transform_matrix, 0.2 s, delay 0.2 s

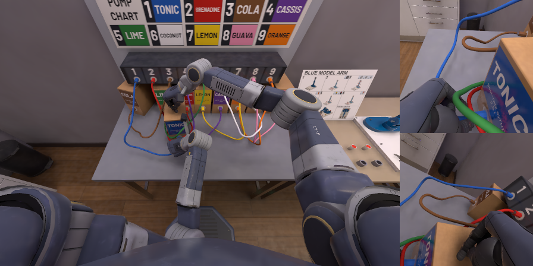R 545 116 998, 2 2 -100, 34 94 2, 0, tips 8 56 117, 20 34 118, 6 44 65, -10 41 61, -22 39 56. L 459 105 861, 61 -3 -79, 26 -94 23, 0, tips 12 -39 123, 16 -57 126, 7 -45 63, -10 -43 56, -22 -42 51. Base. Head 0 55. Camera 99 -1 1450, 58 0 -82, 0 -100 0
right matrix: -0.939 0.343 0.016 0.545 0.343 0.939 0.017 0.116 -0.010 0.022 -1.000 0.998; gripper: 0.000; thumb: 0.008 0.056 0.117; index: 0.020 0.034 0.118; middle: 0.006 0.044 0.065; ring: -0.010 0.041 0.061; little: -0.022 0.039 0.056
left matrix: 0.753 0.256 0.606 0.459 0.344 -0.938 -0.032 0.105 0.561 0.233 -0.795 0.861; gripper: 0.000; thumb: 0.012 -0.039 0.123; index: 0.016 -0.057 0.126; middle: 0.007 -0.045 0.063; ring: -0.010 -0.043 0.056; little: -0.022 -0.042 0.051
base: 0.000 0.000 0.000
head: 0.000 0.960

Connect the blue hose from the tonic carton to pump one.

right matrix: -0.941 0.339 -0.002 0.542 0.339 0.941 0.000 0.115 0.002 -0.001 -1.000 0.982; gripper: 0.025; thumb: 0.011 0.017 0.124; index: 0.015 0.074 0.125; middle: 0.006 0.043 0.071; ring: -0.010 0.040 0.065; little: -0.021 0.039 0.058
left matrix: 0.760 0.183 0.624 0.456 0.290 -0.954 -0.074 0.106 0.582 0.237 -0.778 0.860; gripper: 0.025; thumb: 0.015 -0.017 0.124; index: 0.015 -0.076 0.125; middle: 0.007 -0.044 0.071; ring: -0.010 -0.040 0.065; little: -0.021 -0.040 0.058
head: 0.001 0.958
